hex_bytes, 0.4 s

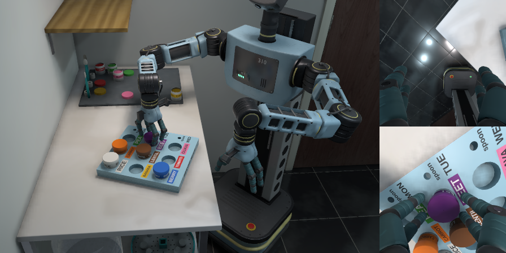R -125 792 1049, 0 100 0, 69 0 -72, 57, tips 18 -36 131, 19 37 131, -19 37 131, -19 -36 131. L 164 727 775, 0 100 0, -74 0 67, 112, tips 19 66 131, 19 -66 131, -19 -66 131, -19 66 131. Base. Camera 1676, 1 58 81, 100 -2 0

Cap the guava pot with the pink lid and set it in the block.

85A71B6B28008008007EE800800800800800800800800800800800800800800800800800800000800800800800800800800800800800800800800800800
